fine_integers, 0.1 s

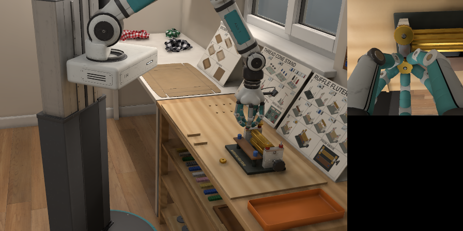R 545 228 122, 0 0 -100, -30 -95 0, 20, tips 0 -18 146, 17 -6 147, 11 14 146, -10 15 146, -17 -6 146. Base. Camera 838 -1254 792, -35 85 -40, 92 39 3
54516,22801,12208,-31031,4791,-59,1999,0,-1787,14593,1702,-562,14655,1080,1422,14623,-1045,1497,14624,-1678,-572,14597,0,0,0

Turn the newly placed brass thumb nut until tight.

54508,22869,12196,-29230,11529,-55,507,0,-578,13916,-189,-100,13553,16,-47,13618,-49,29,13629,16,-50,13601,15,-12,-2
